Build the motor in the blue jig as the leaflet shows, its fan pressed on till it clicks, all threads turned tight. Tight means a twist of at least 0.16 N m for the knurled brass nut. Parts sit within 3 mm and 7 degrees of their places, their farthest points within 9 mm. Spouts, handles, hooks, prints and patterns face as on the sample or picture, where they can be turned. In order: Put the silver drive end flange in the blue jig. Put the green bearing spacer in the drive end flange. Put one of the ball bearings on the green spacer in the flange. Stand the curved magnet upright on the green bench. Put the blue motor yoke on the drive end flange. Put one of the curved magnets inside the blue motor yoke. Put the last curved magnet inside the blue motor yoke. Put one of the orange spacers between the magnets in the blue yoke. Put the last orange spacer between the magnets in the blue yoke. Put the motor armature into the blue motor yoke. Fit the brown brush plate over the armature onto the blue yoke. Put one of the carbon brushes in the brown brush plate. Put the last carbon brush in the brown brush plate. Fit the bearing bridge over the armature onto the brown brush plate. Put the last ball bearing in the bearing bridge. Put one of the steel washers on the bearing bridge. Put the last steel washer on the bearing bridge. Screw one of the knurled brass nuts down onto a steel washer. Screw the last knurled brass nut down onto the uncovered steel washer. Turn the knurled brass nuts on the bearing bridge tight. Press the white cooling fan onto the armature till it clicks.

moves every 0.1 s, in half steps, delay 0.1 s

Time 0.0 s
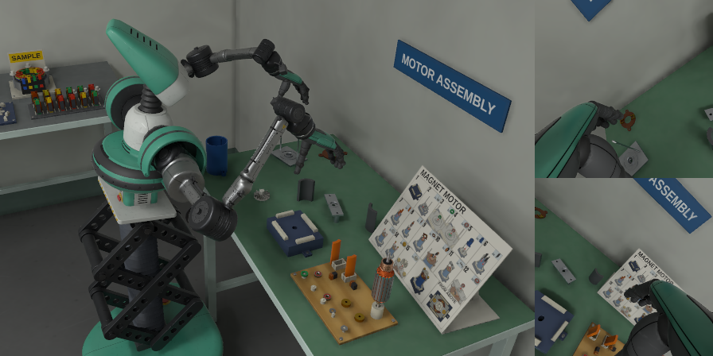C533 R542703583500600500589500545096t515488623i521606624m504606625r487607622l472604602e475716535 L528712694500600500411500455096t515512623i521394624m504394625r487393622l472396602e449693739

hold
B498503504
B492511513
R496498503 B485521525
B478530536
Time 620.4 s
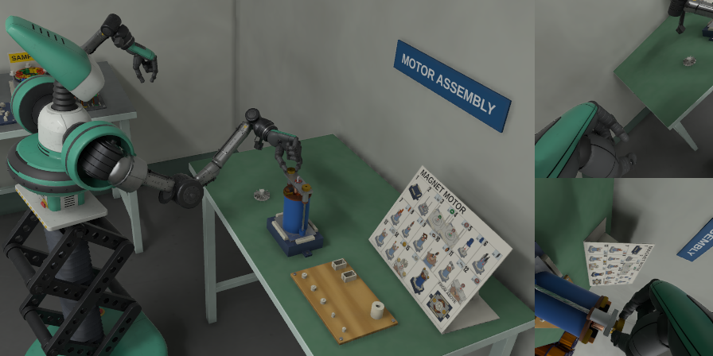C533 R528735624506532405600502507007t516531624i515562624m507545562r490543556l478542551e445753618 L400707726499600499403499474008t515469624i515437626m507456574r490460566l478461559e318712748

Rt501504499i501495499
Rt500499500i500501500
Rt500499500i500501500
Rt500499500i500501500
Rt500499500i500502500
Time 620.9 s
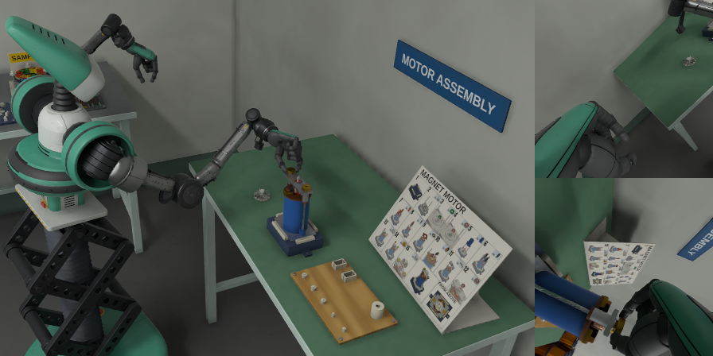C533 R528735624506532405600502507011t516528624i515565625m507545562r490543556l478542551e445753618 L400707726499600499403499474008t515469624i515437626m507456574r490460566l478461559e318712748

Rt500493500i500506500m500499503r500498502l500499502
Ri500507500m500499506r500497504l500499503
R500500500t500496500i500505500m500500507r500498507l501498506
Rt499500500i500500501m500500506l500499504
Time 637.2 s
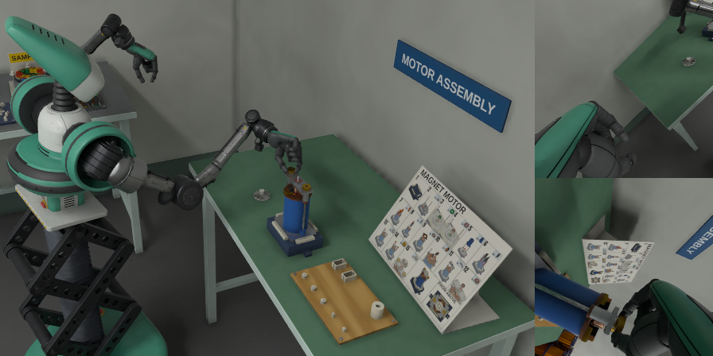C533 R528734623506531405600500507008t515530624i516562625m507544567r491540559l479539554e445753617 L400707726499600499403499474008t515469624i515437626m507456574r490460566l478461559e318712748

hold
Rm500500497r499501498l500501498
R502498508500508500500
R502498510500516500500
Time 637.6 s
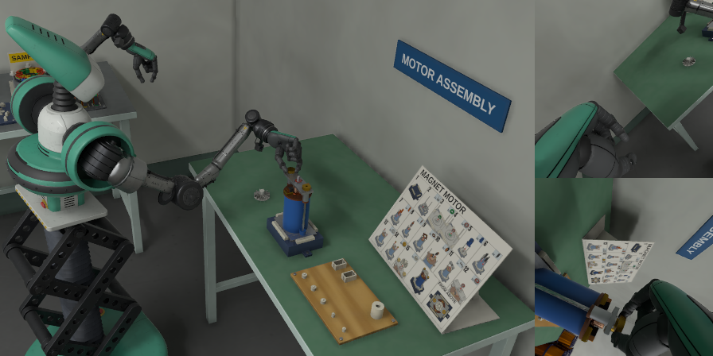C533 R528734623506531405600500506008t515530624i516562625m507544564r490541557l479540552e445753617 L400707726499600499403499474008t515469624i515437626m507456574r490460566l478461559e318712748

R502498510500514500500m500501499r500502499l500501499
hold
hold
R502498508500506500500
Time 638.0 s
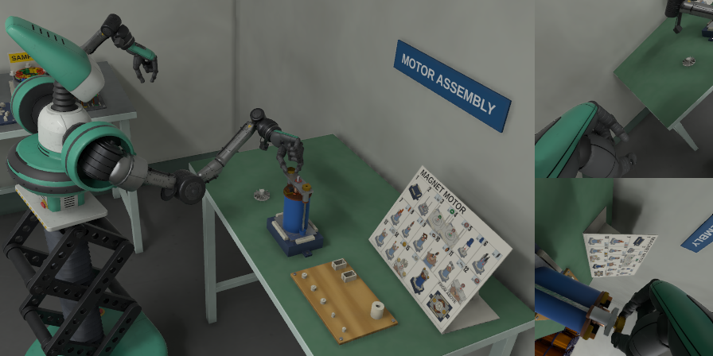C533 R528734623498531405600500498009t515530624i516562625m507545563r490543556l478541551e446750620 L400707726499600499403499474008t515469624i515437626m507456574r490460566l478461559e318712748

R502498510500512500500
R502498510500510500500t506541478
hold
hold
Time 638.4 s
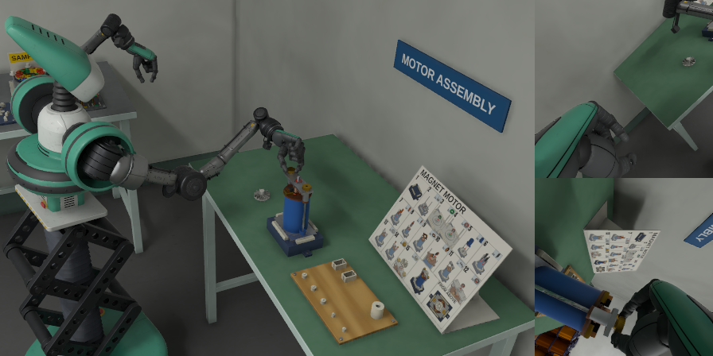C533 R528734623493531405600500492009t515529624i516562625m507545563r490543556l478541551e447747621 L400707726499600499403499474008t515469624i515437626m507456574r490460566l478461559e318712748

hold
R503498504502508502500
R503498504500514502500
R503498504500510500500
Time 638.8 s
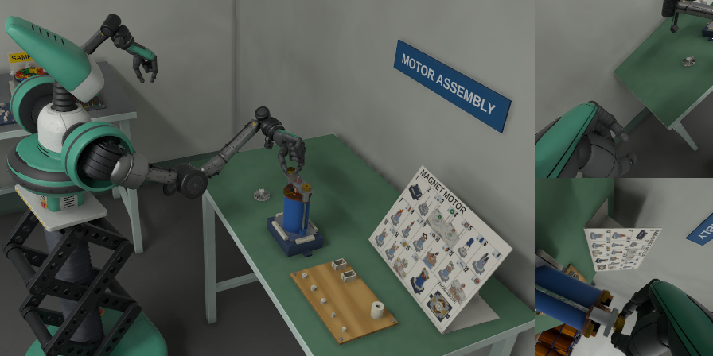C533 R528734623489531406599500488009t515529624i516562625m507545563r490543556l478541551e448746622 L400707726499600499403499474008t515469624i515437626m507456574r490460566l478461559e318712748

R501498504500504500500
hold
hold
R503498504500508500500
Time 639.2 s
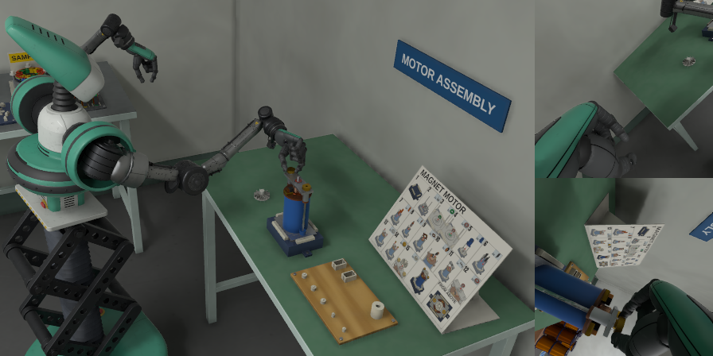C533 R528734623486531406599500485009t515529624i516562625m507545563r490543556l478541551e449743623 L400707726499600499403499474008t515469624i515437626m507456574r490460566l478461559e318712748

R503498504500514500500
R503498504500512500500
hold
Rt507542479i508461478
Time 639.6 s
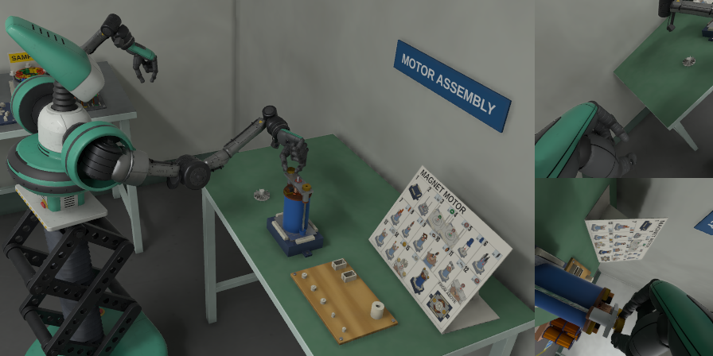C533 R528734623480531407598500479009t514529624i516562625m507545563r490543556l478541551e450739625 L400707726499600499403499474008t515469624i515437626m507456574r490460566l478461559e318712748

hold
R500498502
R502498502500508500500
R502498500500516500500
hold
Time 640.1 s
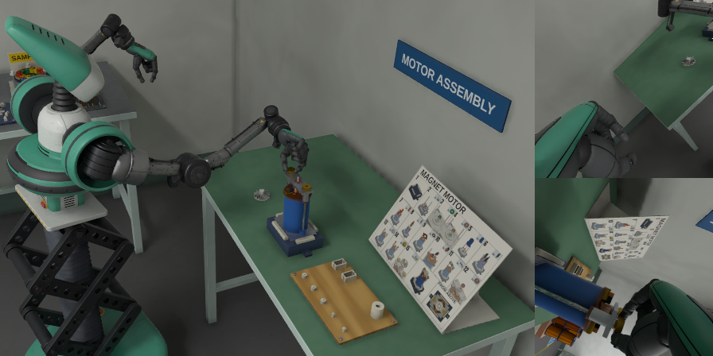C533 R528734623476531408597500475009t515529624i516561625m507545563r490543556l478541551e451738625 L400707726499600499403499474008t515469624i515437626m507456574r490460566l478461559e318712748

hold
hold
R502498502500510500500t508543478i508462479
R504496501500516500500
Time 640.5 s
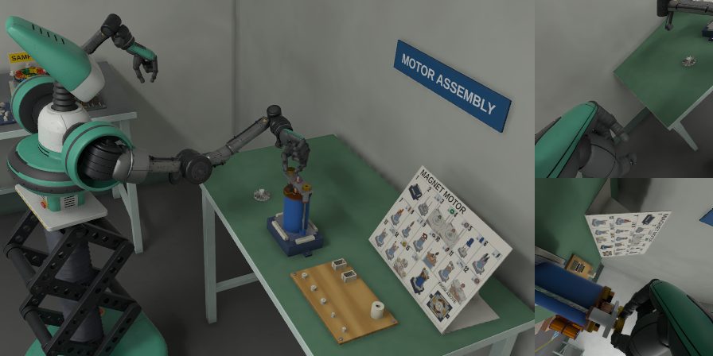C533 R529735623473531409596500472009t514529624i516561625m507545563r490543556l478541551e451735626 L400707726499600499403499474008t515469624i515437626m507456574r490460566l478461559e318712748

R502496502500512500500
hold
hold
R505498503500510500500
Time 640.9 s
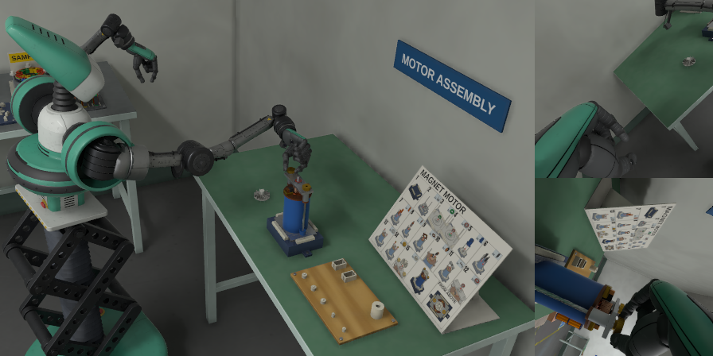C533 R529734623467531411594500466010t515528624i516561624m507545563r490543556l478541551e453728628 L400707726499600499403499474008t515469624i515437626m507456574r490460566l478461559e318712748

R502496502500516500500
Rt508544477i508465480
hold
hold
